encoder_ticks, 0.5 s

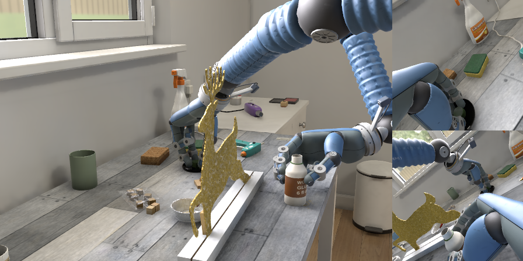R joints 95 15 16 123 -38 80 43, 535 -28 72, 23 89 -39, 97 -25 -1, 43, tips 27 40 198, 41 108 199, 11 109 198, -19 69 90. L joints 85 -12 58 39 83 36 -134, 867 -169 30, 0 0 -100, -94 34 -1, 18, tips 25 -52 197, 42 -97 199, 11 -95 199, -19 -69 90. Torso joints 286. Camera 352 996 441, 39 -89 -24, -92 -40 -1
3127,2223,2233,3447,1619,2964,2540,43,27,40,198,41,108,199,11,109,198,-19,69,90,3012,1916,2709,2490,2993,2458,526,18,25,-52,197,42,-97,199,11,-95,199,-19,-69,90,286

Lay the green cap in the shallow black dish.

3123,2222,2232,3445,1621,2962,2539,28,26,79,186,39,86,193,10,91,192,-19,69,90,3017,1921,2706,2503,2988,2456,538,3,30,-74,191,39,-82,194,11,-90,197,-19,-69,90,286
